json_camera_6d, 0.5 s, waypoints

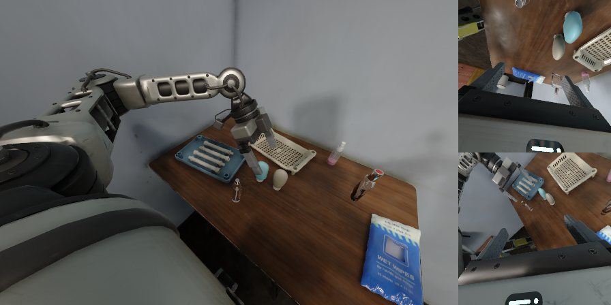R 318 35 185, -54 7 84, 84 -5 54, 110. L 101 9 424, 46 80 38, 50 -59 63, 110. Base. Head 39 43. Camera 504, 0 -73 -69
{"right": {"position": [0.318, 0.035, 0.185], "rotation": [-0.078, -0.997, 0.030, 0.838, -0.049, 0.543], "gripper": 0.110}, "left": {"position": [0.101, 0.009, 0.424], "rotation": [-0.734, 0.101, 0.672, 0.498, -0.593, 0.633], "gripper": 0.110}, "base": [0.000, 0.000, 0.000], "head": [0.680, 0.755]}

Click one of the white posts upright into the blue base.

{"right": {"position": [0.318, 0.035, 0.185], "rotation": [-0.078, -0.997, 0.030, 0.838, -0.049, 0.543], "gripper": 0.110}, "left": {"position": [0.030, -0.037, 0.545], "rotation": [-0.737, 0.093, 0.670, 0.499, -0.594, 0.631], "gripper": 0.031}, "base": [0.000, 0.000, 0.000], "head": [0.679, 0.754]}
